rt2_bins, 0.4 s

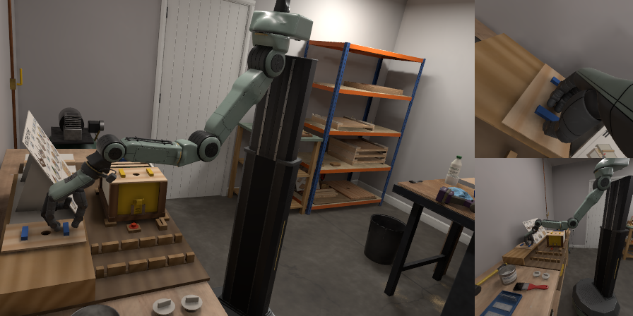R 764 -192 117, 0 1 -100, 89 -46 0, 28, tips 19 33 148, 31 80 150, 8 80 150, -13 48 80. Base. Camera 1266 690 679, -81 -51 -29, -57 81 15

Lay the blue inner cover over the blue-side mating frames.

0 129 128 122 126 127 128 193 128 128 128 128 128 128 128 128 128 128 128 128 128 128 128
